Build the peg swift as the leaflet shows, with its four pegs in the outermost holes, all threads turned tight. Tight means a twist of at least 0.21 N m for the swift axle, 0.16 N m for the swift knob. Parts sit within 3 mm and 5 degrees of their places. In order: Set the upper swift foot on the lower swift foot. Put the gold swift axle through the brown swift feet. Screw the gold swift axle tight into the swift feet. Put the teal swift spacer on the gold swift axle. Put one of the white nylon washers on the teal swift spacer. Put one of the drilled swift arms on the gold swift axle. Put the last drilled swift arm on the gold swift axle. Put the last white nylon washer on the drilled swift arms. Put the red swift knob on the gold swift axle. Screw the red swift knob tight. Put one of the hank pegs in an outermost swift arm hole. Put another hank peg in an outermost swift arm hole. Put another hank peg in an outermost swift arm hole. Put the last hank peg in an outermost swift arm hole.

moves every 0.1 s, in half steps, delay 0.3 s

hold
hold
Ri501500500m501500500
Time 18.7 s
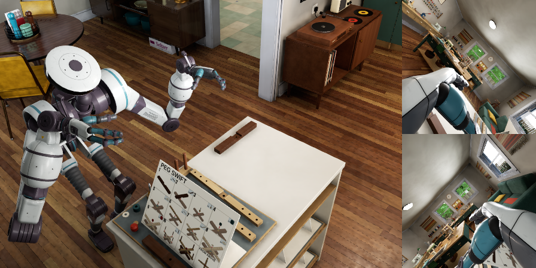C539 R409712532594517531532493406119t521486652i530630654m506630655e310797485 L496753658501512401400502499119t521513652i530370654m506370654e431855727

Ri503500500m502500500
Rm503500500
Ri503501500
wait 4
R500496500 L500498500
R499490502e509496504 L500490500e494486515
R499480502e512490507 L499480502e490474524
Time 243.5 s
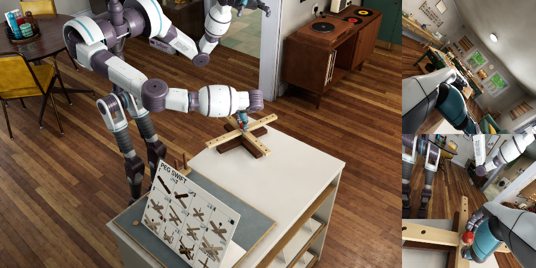C539 R538797637501600502471499596043t521526653i533590655m509590655e442725607 L557687720502512401400502498119t521513652i530370654m506370654e483783800

R499500497497500501500
R501500498
Rt500503500i500497500m500497500
R502502501t500506500i500493500m500494500
R504502502t500509500i500490500m500491500
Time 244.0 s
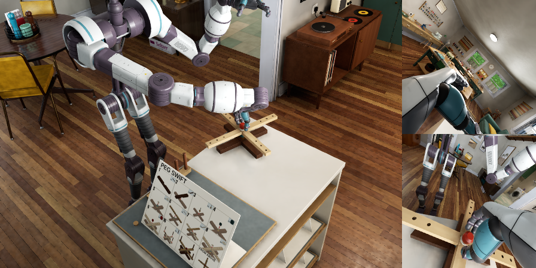C539 R538797637500600500461500592043t521526653i533590655m509590655e445724611 L557687719502512401400502498119t521514652i530370654m506370654e483783800

R504502502498500499500t500511500i500489500m500489500
Rt500509500i500499500m500495500
Rt500503500i500501499m500495500
R501502498t501509497i499492498m500496498
Rt503520493i498485496m499490495
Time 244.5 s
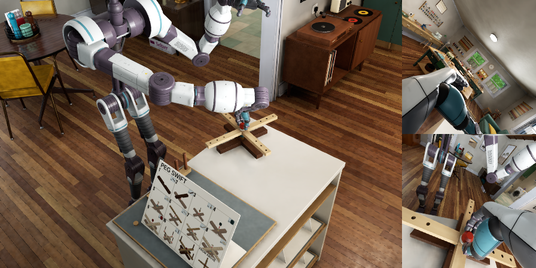C539 R538797637500600499461501592025t521535654i534582656m509579655e445724612 L557687720502512401400502498119t521513652i530370654m506370654e483783800

R501500498500506500500t503523492i498483496m499488495
R501500498500524500500t503523492m499489495
R499500497500548500500t503524492i498484495e454510439
R498502495501574498500t503526491i497483495
R498502495502592496500t504530489i497482494m500489495e409514398
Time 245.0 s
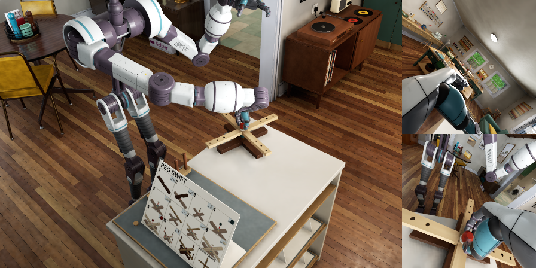C539 R539797637500600499468501595021t521537653i534581655m509577654e444724610 L557687720502512401400502498119t521514652i530370654m506370654e483783800

R498500495502598496500t505533487i496480493m499487494
R498500495502592496500e417484414
R496500498502580494500m499487495
R498500499502568494500e450464448
R497500501502562494500
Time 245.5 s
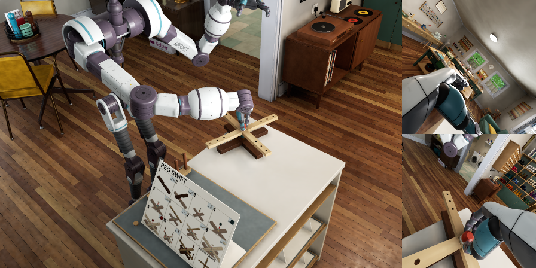C539 R538798636498600498545502589020t520538652i534580655m508576653e424725587 L557687719502512401400502498119t521513652i530370654m506370654e483784800

R497498501502558496500
R499498502501554498500e493442482
R499498502501552498500
R499498502499552497500
R497498503499554497500
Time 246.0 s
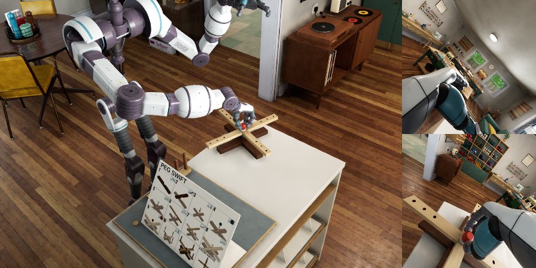C539 R537798636499600500587501550020t520538652i534580655m508576654e416713578 L557687719502512401400502498119t521513652i530370654m506370654e483784800

R498500504498556499500e503502503
R499500502500558500500
R498498504499566497500
R498498504499578497500e524528526
R500498504498588499500
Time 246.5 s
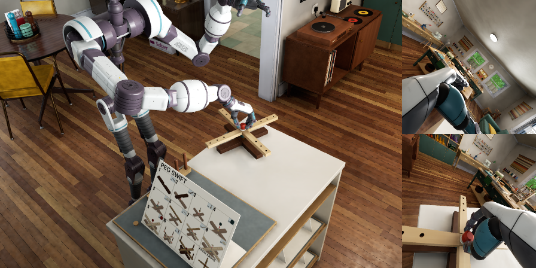C539 R537798636499600500600501506020t520538652i534580655m508576654e416710577 L557687719502512401400502498119t521514652i530370654m506370654e483784800

R502500505498594499500e556528552
R501500507498598499500
R500498504497600501500t506531488e570532576
R500498504497588501500
R500498504495568502500
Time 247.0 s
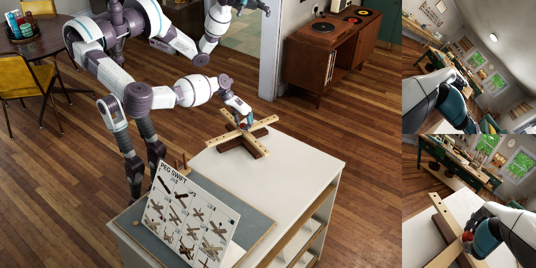C539 R537798637501600501569500428020t520538652i534580655m508577654e426719588 L557687719502512401400502498119t521514652i530370654m506370654e483784800

R498498504497542503500e534512543
R499498502497518501500
Rt506529490i497481494m500489495
R498498499499502502500t505522493i497484495m501492496
Rt505521493
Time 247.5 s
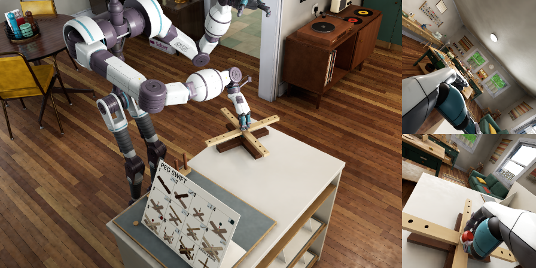C539 R537798637501600500524500403020t520538652i534580655m508576654e436725599 L557687720502512401400502498119t521514652i530370654m506370654e483783800

Ri497484495m500492497
hold
R499498502
R499496502
hold
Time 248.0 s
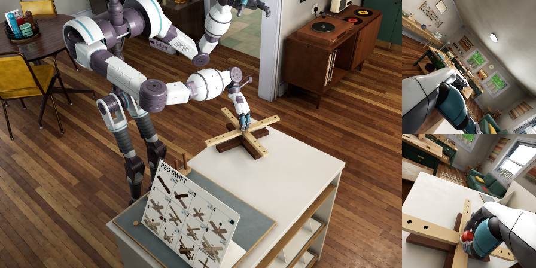C539 R537798637500600500523500403021t521537652i534581655m509577654e437725600 L557687719502512401400502498119t521513652i530370654m506370654e483783800

hold
Rt505523493
R500496500500498500500t502511497i499492498m500496498
Rt499500500i500501500m500501500
R500494500500498500500t500499500
R500494500500494500500m500501500
R500496500500478500500t500500499i500501500m500501500
R498500499500460500500t500499500m500501500
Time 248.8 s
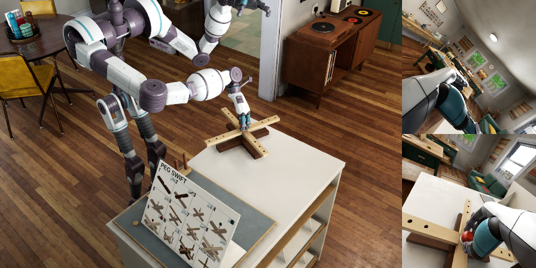C539 R537798637500600500524500403024t521536653i535582655m508578654e437724600 L557687719502512401400502498119t521514652i530370654m506370654e483783800

R499500497500434500500t500495500i500505500m500506500e460472446
R500500496499412502500t500491500i499508499m500511499
R498498495501402503500t501492500i499507499m501512499e437464429
R498500495502402501500i499503499m501506500
R500498496504406500500t501498501e443470445
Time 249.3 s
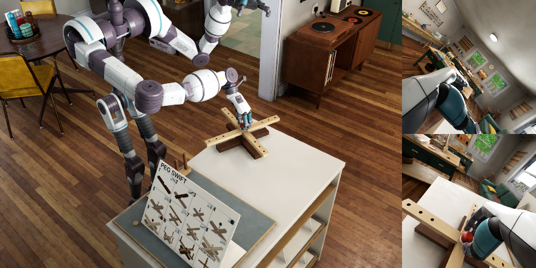C539 R537797637500600498559499419031t521533653i534586655m508582654e429719590 L557687719502512401400502498119t521513652i530370654m506370654e483783800

R500502496504408500500i500499500
R502498494503420499500e476452474
R502500496503436499500
R503496497504444502500
R501502498503446503500
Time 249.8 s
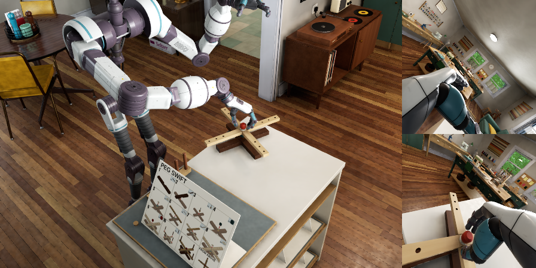C539 R537797637499600498600500494044t522526653i533590654m509591654e418709578 L557687719502512401400502498119t521513652i530370654m506370654e483784800

R504498495502450501500
R504498495503452499500
R501502498504452502500
R503502499501450503500e499580513
R502502501501442503500e505598524
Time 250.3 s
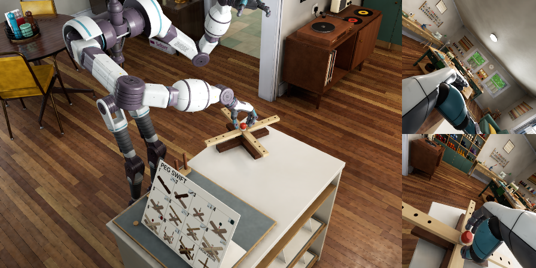C539 R537797636500600498590501543044t522526653i533590654m509590654e417707578 L557687719502512401400502498119t521514652i530370654m506370654e483783800

R500506500501436503500
R503500499501430503500
R504500502498420504500
R502502505498412504500
R502500505498406506500e594490595
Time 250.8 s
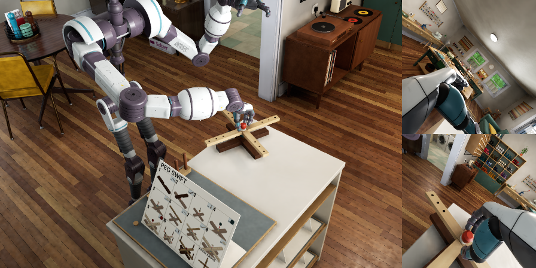C539 R538797636501600499560500580044t522526653i533590654m509590654e419723582 L557687719502512401400502498119t521513652i530370654m506370654e483784800

R502500505498408506500
R502498505498424506500
R500498504496448505500
R499498502497474503500
hold
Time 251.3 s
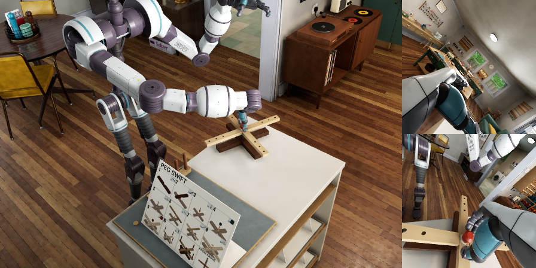C539 R539797637501600501477499597044t522526653i533590654m509590654e442724607 L557687719502512401400502498119t521514652i530370654m506370654e483783800

hold
R500500500497500501500
Rt500503499i500499500m500499500
R502500501t500506499i500495500m500495500
R503502499t500509500i500492500m500492500
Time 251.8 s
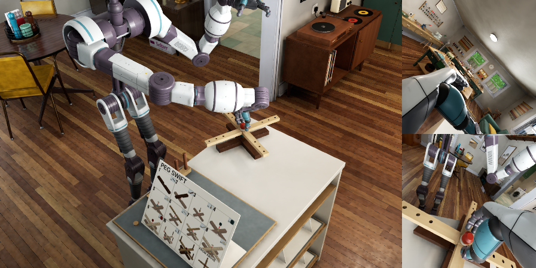C539 R538797637500600500461500592044t522526653i533590654m509590654e446723612 L557687719502512401400502498119t521514652i530370654m506370654e483783800

Rt500510500i500490500m500489500
R501502498499500502500t500509500i500490500m500489500
Rt500500499i500499500m500501500
Rt501511497i499495498m499498498
Rt503525491i498489496m499492495
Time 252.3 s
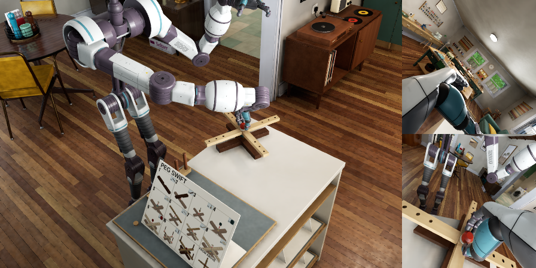C539 R539797637500600499461501592029t522534653i534583655m509583654e446723613 L557687719502512401400502498119t521514652i530370654m506370654e483783800

R500500500500504500500t503531489i498485495m499487494
R500500500500520500500t503528489i498484495e480500470
R500500500499542497500t504531489i498481494m499486495
R497500497499570497500t504527491i497483495m500488496
R498502495502590496500t504530489i497481494m500486495e410514396
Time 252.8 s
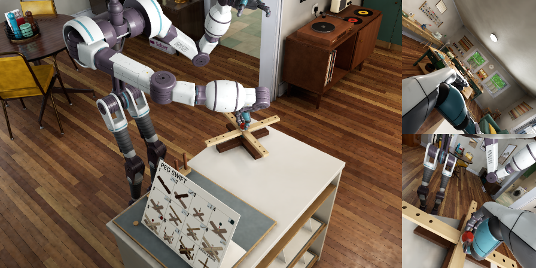C539 R539797637499600499463501593022t521538652i534582654m509579653e445723611 L557687719502512401400502498119t521514652i530370654m506370654e483784800

R498502495502594496500t505531488
R496500494502592496500e414494413
R496500498502582494500e431474427
R496500498502570494500
R496500498502566496500e464456458
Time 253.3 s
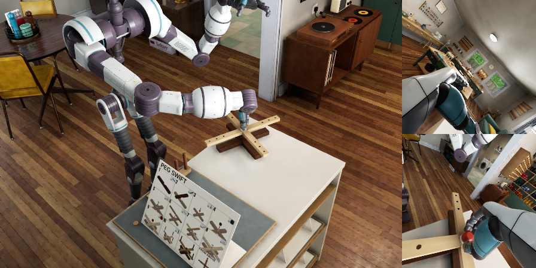C539 R539797636498600498533503595021t521538652i535581654m509578653e425724588 L557687719502512401400502498119t521514652i530370654m506370654e483784800

R498500499502562496500
R497500501502556496500
R497500501501554498500e485482485
R497500501499556497500e488502493
R497500503499558497500
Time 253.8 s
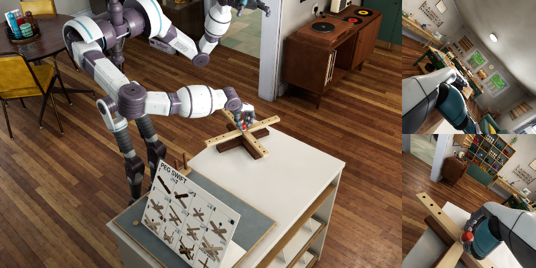C539 R538798636499600499583501556021t521539652i535581654m509578653e417713578 L557687719502512401400502498119t521514652i530370654m506370654e483784800

R497500503499558497500
R498500504499562497500
R498500504498572499500t506530489i496481494e517526516
R498500504498584499500
R499500506498592499500e543530542
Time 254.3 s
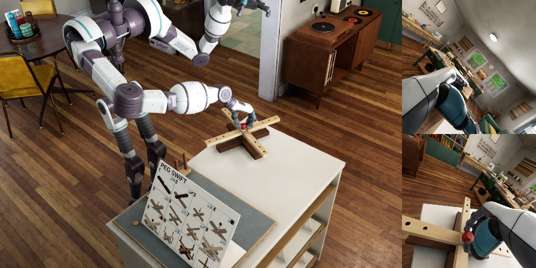C539 R537798636499600499599501512021t521539652i535581654m509578653e415714577 L557687719502512401400502498119t521514652i530370654m506370654e483783800

R499500506498596499500
R499500506496600498500e565528567
R501500507496600498500
R501500507496584500500e560526574
R499500506497562501500
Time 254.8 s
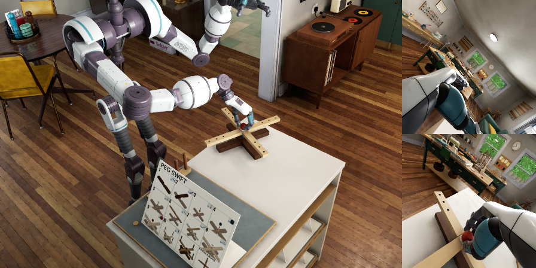C539 R537798637500600501573501432021t521539652i535582654m509578653e426724589 L557687719502512401400502498119t521513652i530370654m506370654e483783800

R500500504497538501500
hold
Rt507530489i496479493
Rt507529489i496480493m499487495
Rt505524492i496483495m499490496
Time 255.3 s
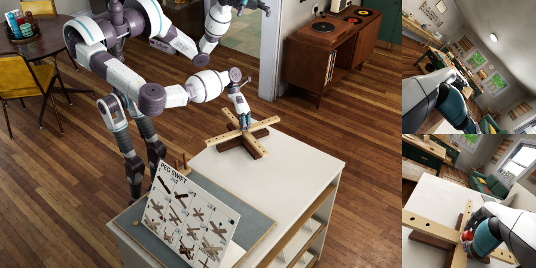C539 R537798637500600500523500403021t521539652i535582655m509578653e435730601 L557687719502512401400502498119t521513652i530370654m506370654e483783800

Rt502511497i498492498m500496498
Rt499500500i501500500m501501500
R500498500500498500500t499499500m501501500
R500496500500496500500i501500500m500501500
R500498500500484500500t499499500
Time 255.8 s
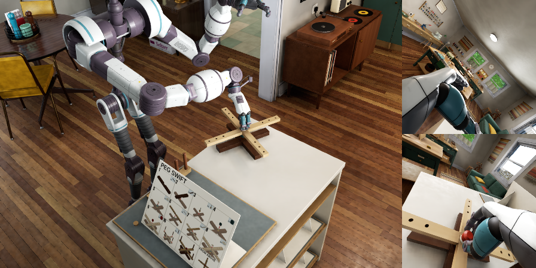C539 R537798637500600499524499403022t522539652i534583655m508578653e436730601 L557687719502512401400502498119t521514652i530370654m506370654e483783800

R500498500500466500500t500499500i499501500m500502500
R499498497499440502500t500493500i499505499m500506500e466472448
R500500496499418502500t500490500i499508499m501510500
R499500493502406501500i499506499m500510500e436466427
R499500493504402502500i499502500m500504500
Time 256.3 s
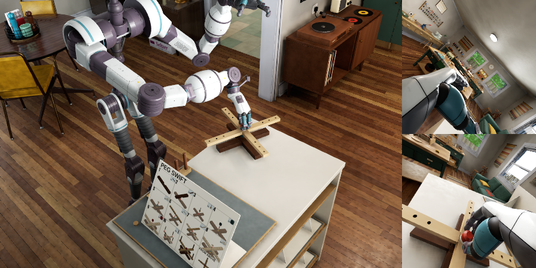C539 R537797638499600499541499409027t522536652i535585655m509582654e432726595 L557687719502512401400502498119t521514652i530370654m506370654e483784800

R501498494504402502500t500498501i499498501e441468440
R500502496504406502500m500499501
R502500494504416500500i500499500e469456465
R502498494504430500500e485450480
R502498494504440500500
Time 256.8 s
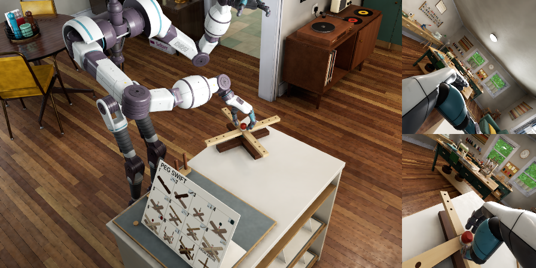C539 R537798637498600497596501473044t521526653i534591655m509590654e418718580 L557687719502512401400502498119t521513652i530370654m506370654e483784800

R502500496504444502500
R503500497502446501500
R505498498502446501500
R503502497504448502500
R503502499504444502500e508556517
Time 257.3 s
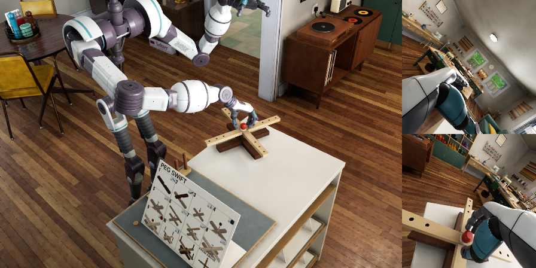C539 R537797636499600498594502534044t521526653i534590655m509590655e416710578 L557687719502512401400502498119t521514652i530370654m506370654e483783800

R502502501501438503500e516570529
R502502501501434503500
R502502501500428504500
R504502502500420504500
R502502505500412504500e582502583
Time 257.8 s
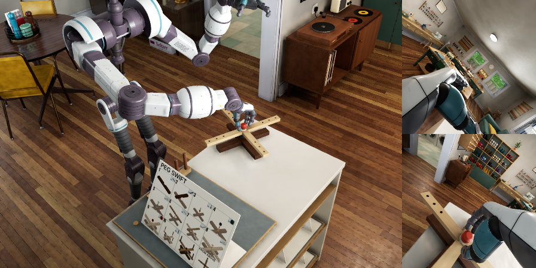C539 R538797636500600499563501578044t521526653i534590655m509590655e420723583 L557687719502512401400502498119t521514652i530370654m506370654e483783800

R502502505498406504500
R502498505498410506500
R501500507498430506500
R500498504496454505500
R498498499497478503500
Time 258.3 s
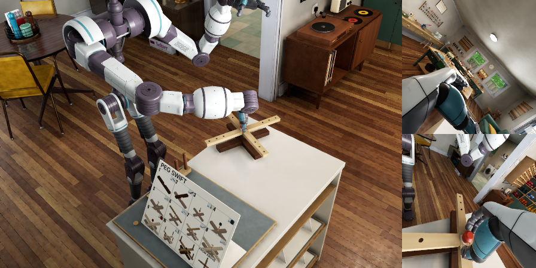C539 R539797636502600500489500599044t521526653i534590655m509590655e440725605 L557687719502512401400502498119t521514652i530370654m506370654e483783800

hold
hold
hold
R502500501499500502500
Rt500501500i500499500m500498500
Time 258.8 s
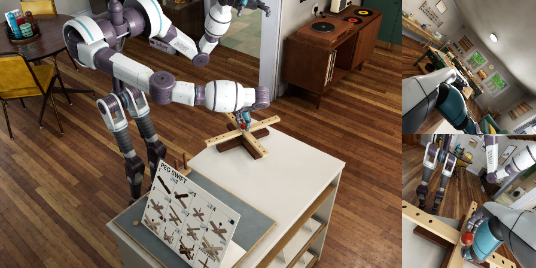C539 R539797637500600500461500592044t521526653i534590655m509590655e446723613 L557687719502512401400502498119t521514652i530370654m506370654e483783800

Rt500505500i500496500m500495500
R501500498t500508500i500492500m500492500
R503502499t500511500i500490500m500490500
R503502499t500510500i500489500m500494500
Rt500504500i500501500m500494500
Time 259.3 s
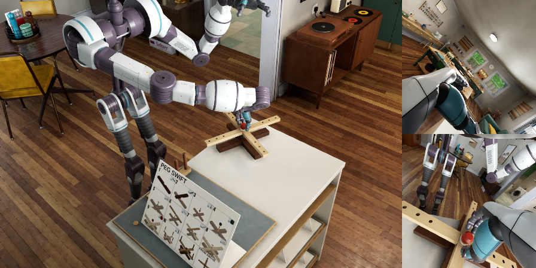C539 R539797637499600499461500592038t522529653i534588655m509587655e447723614 L557687720502512401400502498119t521514652i530370654m506370654e483783800

Rt500502499i499497499m500498499
Rt501516495i498490497m500492496
Rt502525491i498484495m499488494
R501500498500516500500t503527490i498483495m499487494e487498475
R501500498501536498500m499487495
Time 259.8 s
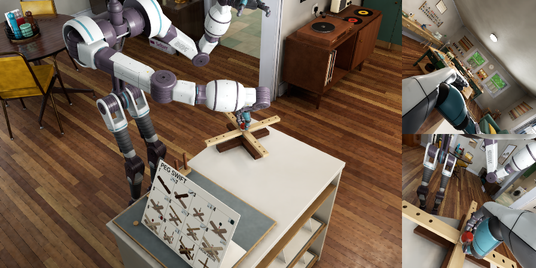C539 R539798637499600499461500592023t522537653i534583655m509579655e447723615 L557687719502512401400502498119t521514652i530370654m506370654e483783800

R500500496501562498500
R498500495501584498500t503529490i497483495m500487495e416516396
R496500494502594496500t504532488i496481494m500486494
R496500494502594496500e409500404
R497500497502586494500t504532487e425476422
